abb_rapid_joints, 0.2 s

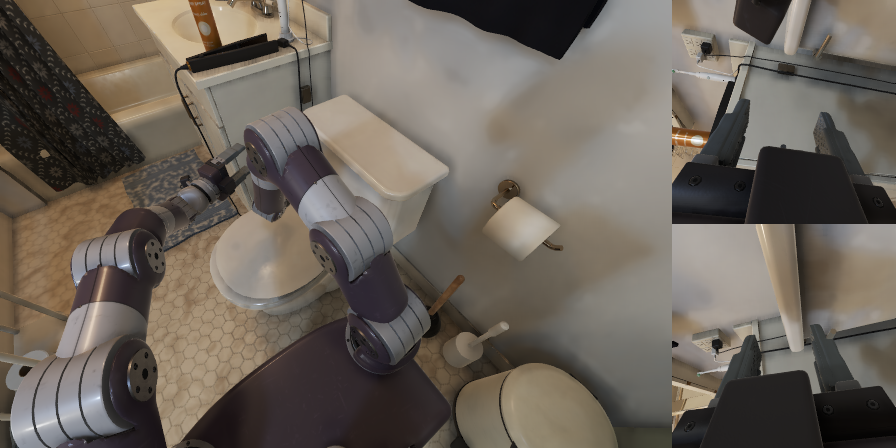R joints -5 38 15 107 68 -78 73, 538 -352 295, 49 -87 -7, -1 7 -100, 53. L joints -19 49 31 51 -59 -58 -51, 635 -178 295, 42 -91 -2, 0 2 -100, 69. Torso joints 292. Camera 1 -43 804, 48 -34 -81, -58 -81 0
T_ROB_R: MoveAbsJ [-4.8,37.7,15.2,107.3,67.8,-78.3,73.5], vmax, fine, tool0;
T_ROB_R: g_MoveTo 53.2;
T_ROB_L: MoveAbsJ [-18.8,49.5,31.5,50.7,-58.7,-58.3,-50.8], vmax, fine, tool0;
T_ROB_L: g_MoveTo 68.7;
Set_torso [292.0];

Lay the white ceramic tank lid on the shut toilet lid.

T_ROB_R: MoveAbsJ [-4.7,37.8,15.1,107.2,67.7,-78.2,73.4], vmax, fine, tool0;
T_ROB_R: g_MoveTo 60.6;
T_ROB_L: MoveAbsJ [-18.9,49.5,31.4,50.6,-58.7,-58.1,-50.8], vmax, fine, tool0;
